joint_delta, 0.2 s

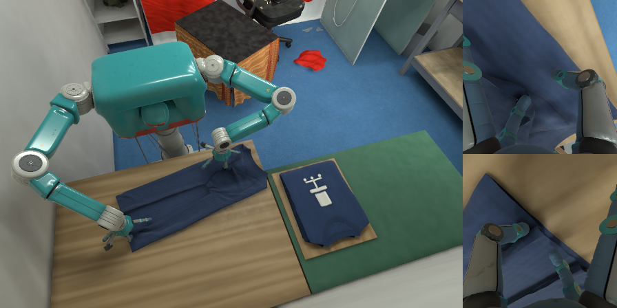R joints 91 48 -110 87 -76 59 41, 490 -245 25, -7 -3 -100, -99 -15 7, 40, tips 0 -27 123, 96 0 109, 0 27 123, -95 0 110. L joints 68 62 -85 133 -106 75 -86, 299 220 36, -6 -1 -100, -99 -14 7, 40, tips 0 26 123, 96 0 109, 0 -27 123, -94 0 111. Torso joints 415. Base. Camera 883 80 1132, -48 16 -86, 31 95 0

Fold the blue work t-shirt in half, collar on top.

R504518491541495496518500t500499500i500500500m500501501r498500498 L496504500511520498499501i499500500m500500499r498500498 T499 B500500500
